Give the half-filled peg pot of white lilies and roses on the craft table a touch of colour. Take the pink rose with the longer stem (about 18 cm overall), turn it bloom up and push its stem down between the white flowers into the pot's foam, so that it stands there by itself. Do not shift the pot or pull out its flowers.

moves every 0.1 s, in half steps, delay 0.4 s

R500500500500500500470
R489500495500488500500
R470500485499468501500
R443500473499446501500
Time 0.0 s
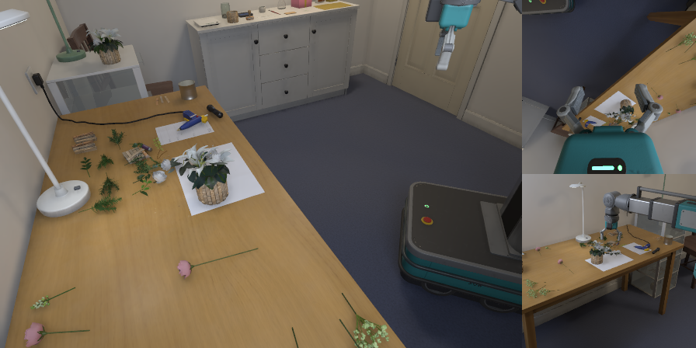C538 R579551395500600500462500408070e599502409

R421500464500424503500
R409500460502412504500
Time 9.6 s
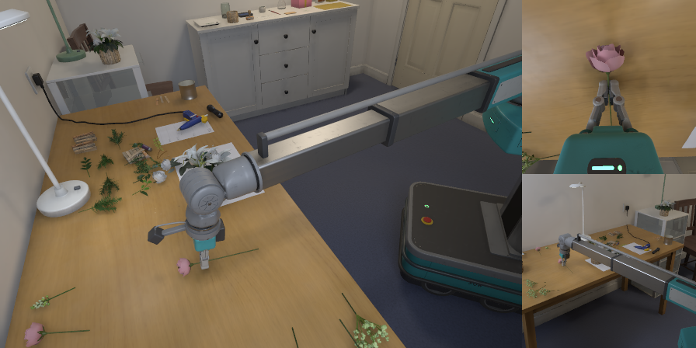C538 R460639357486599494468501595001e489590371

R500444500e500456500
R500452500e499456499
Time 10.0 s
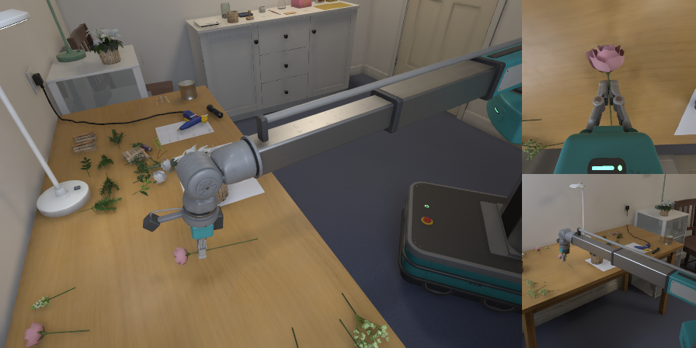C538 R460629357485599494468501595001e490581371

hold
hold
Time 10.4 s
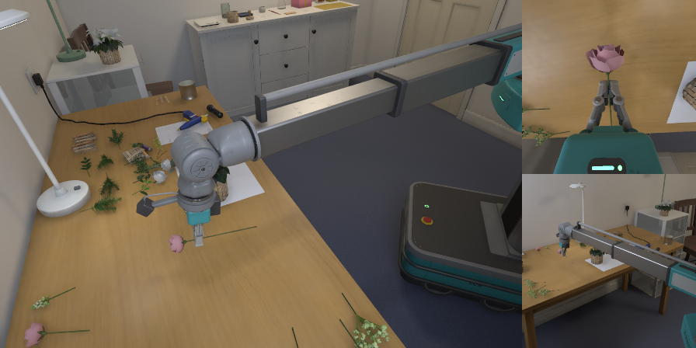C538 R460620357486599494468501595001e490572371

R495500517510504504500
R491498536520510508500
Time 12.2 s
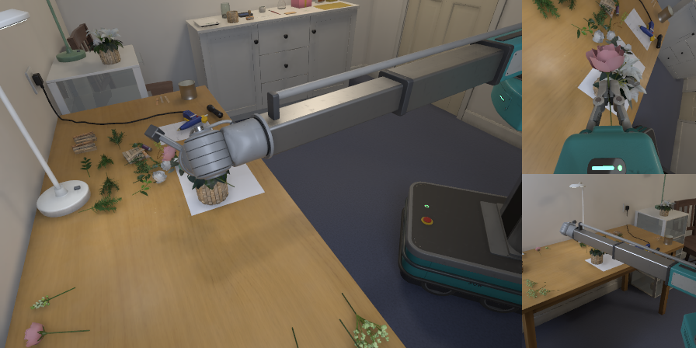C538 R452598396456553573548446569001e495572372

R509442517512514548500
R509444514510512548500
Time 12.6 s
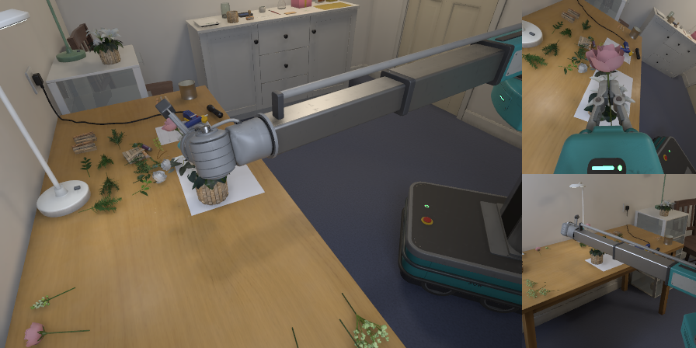C538 R453585402454528584573458554001e497572372

R514466505504504540500
R510476504501502528500
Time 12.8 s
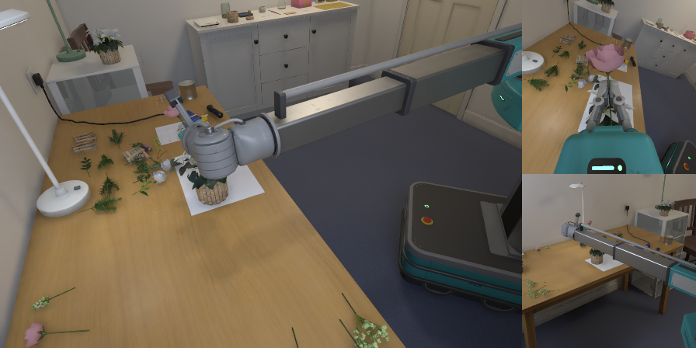C538 R454579403454516588582471548001e498572372

R504488501500502514500
hold
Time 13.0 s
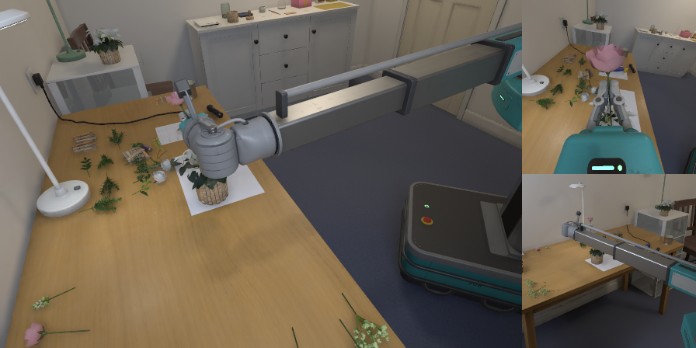C538 R455574404456504589588485545001e499572372

hold
hold
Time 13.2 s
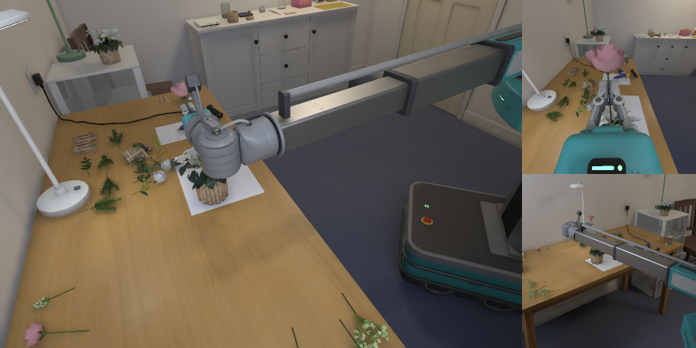C538 R457571405456498590590497544001e500572373

R485500530
R470500554
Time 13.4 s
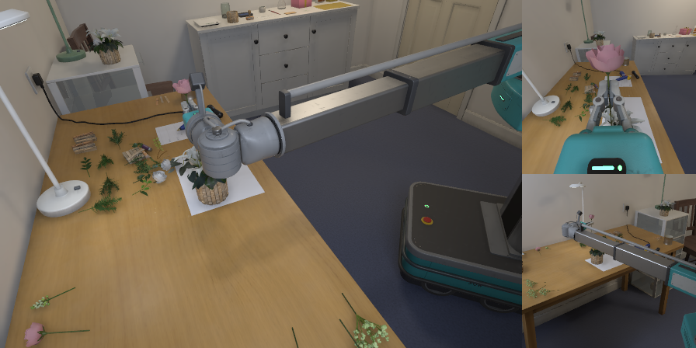C538 R457570405457496590590500543001e500572373

R477500542
R493498510
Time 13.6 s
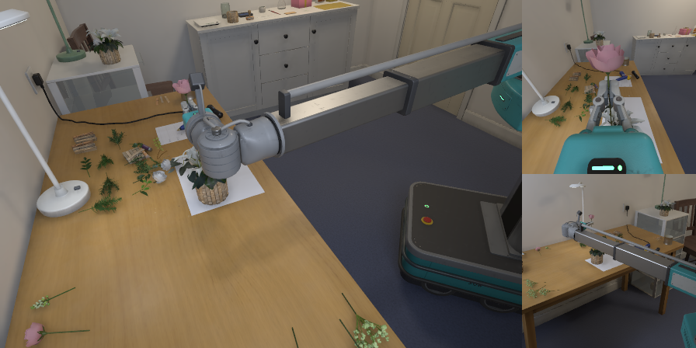C538 R457570405457496590590500543001e500572373

hold
hold
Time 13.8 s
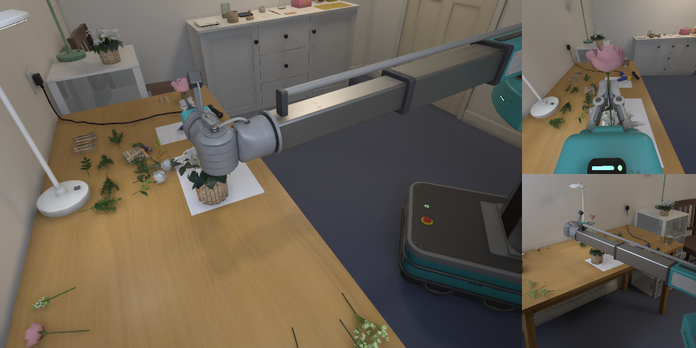C538 R455570409457496590590500543001e499572375

R500500500
R500508500e500506500
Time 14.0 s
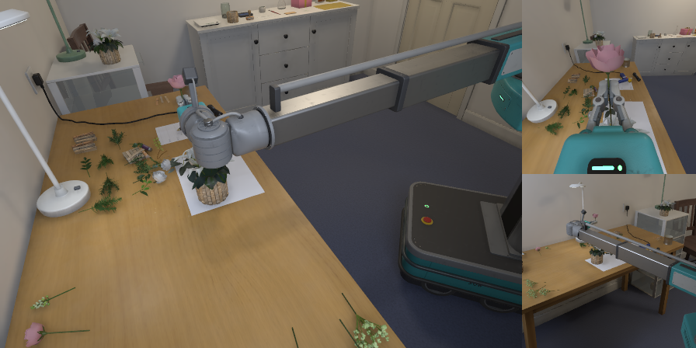C538 R453570413457496590590500543001e496572379

R500520500e500520500
R500534500e500534500
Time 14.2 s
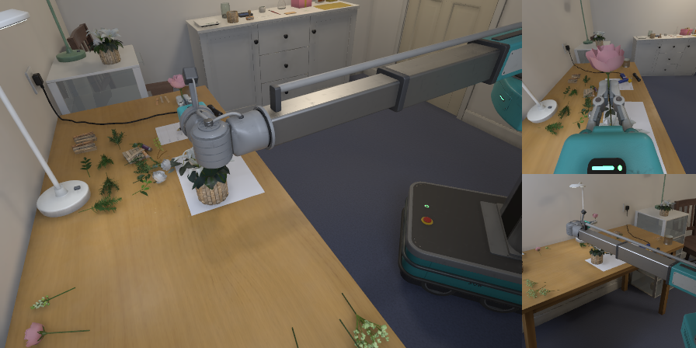C538 R453570413457496590590500543001e496572379

R500546500e500540500
R500558500e500544500
R500556500e500544500
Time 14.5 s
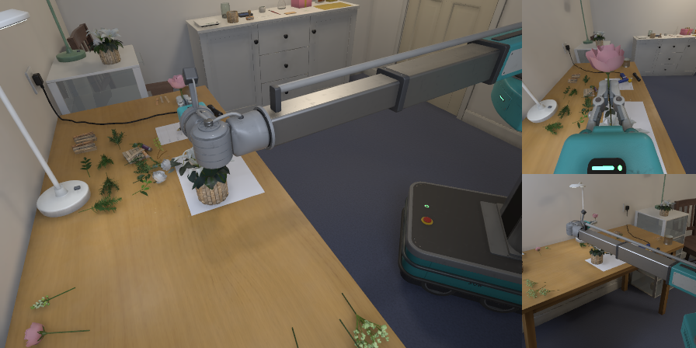C538 R453570413457496590590500543001e496572379

R500552500e500544500
R500548500e500542500
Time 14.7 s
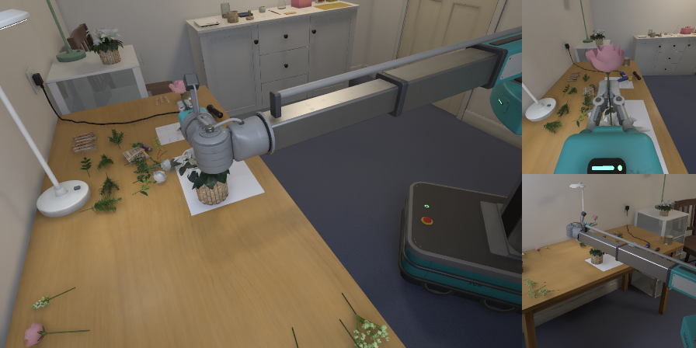C538 R453574413457496590590500543001e496576379

R501548501e501544501
R501548501e501544501
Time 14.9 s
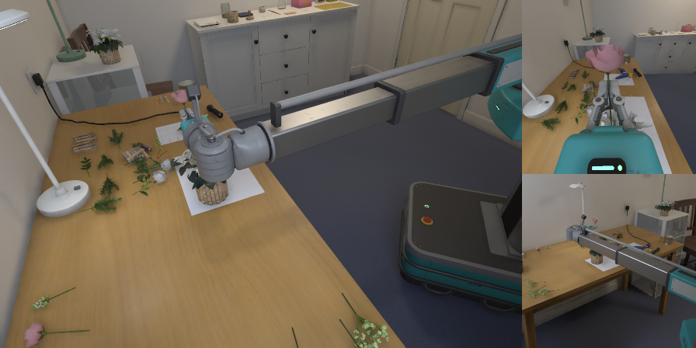C538 R453580413457497590590500543001e496581379

R500548500503500503500e500544500
R499548499e500544500
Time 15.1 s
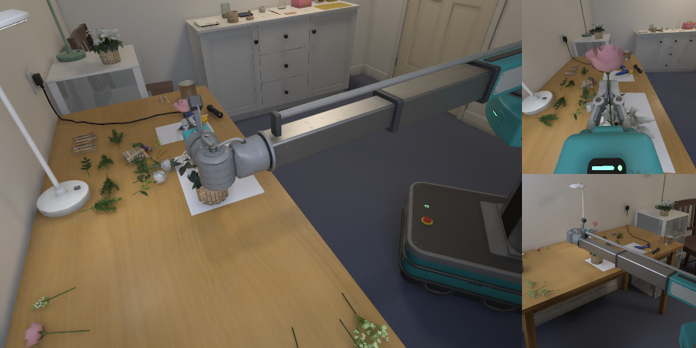C538 R453585413457498590590500543001e496586379

R499542499e500544500
R500526500e500528500
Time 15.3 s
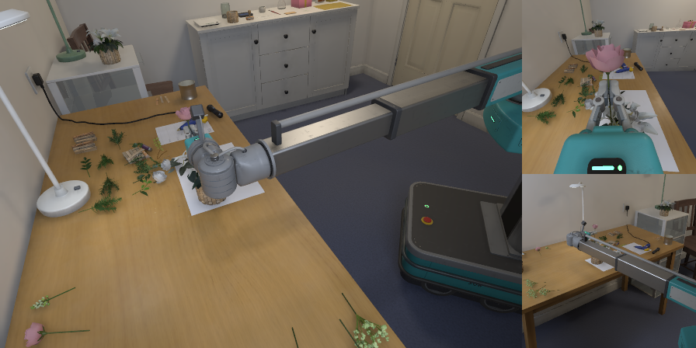C538 R453590413457498590590500543001e496591380

hold
hold
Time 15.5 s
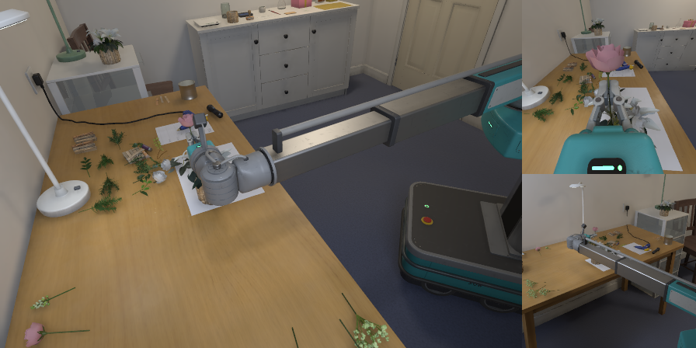C538 R453594413457497590590500543001e496596380

hold
hold
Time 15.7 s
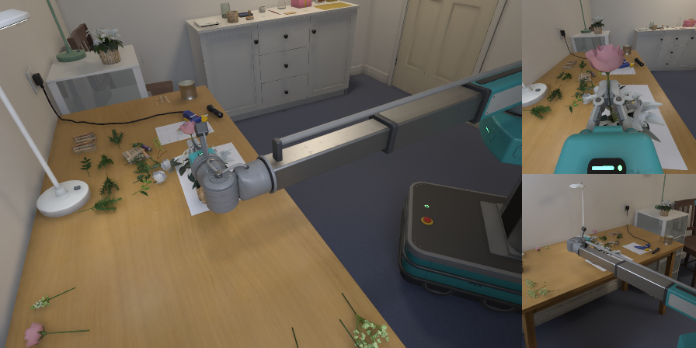C538 R453599413457496590590500543001e496601379

R500500500500500500526
hold
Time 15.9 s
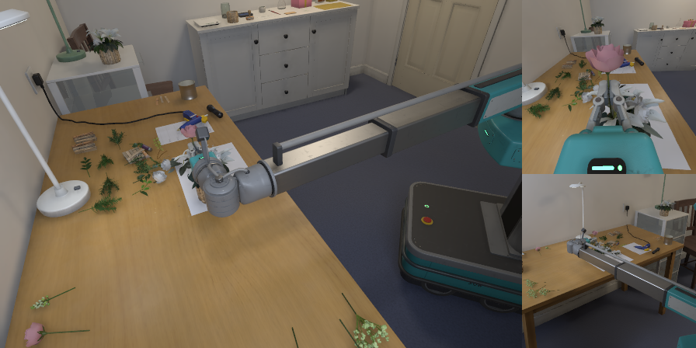C538 R453600413457496590590500543001e496602380

hold
hold
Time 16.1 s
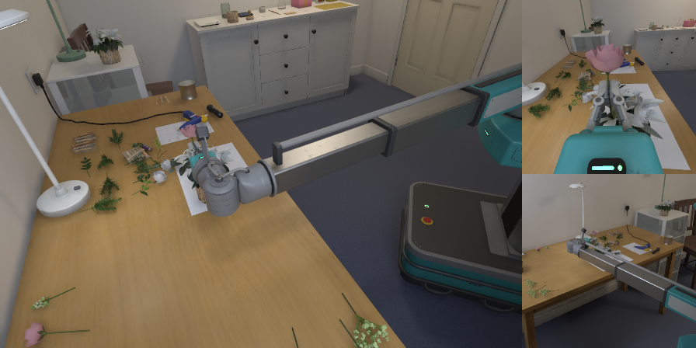C538 R453600413457496590590500543001e496602380

hold
hold
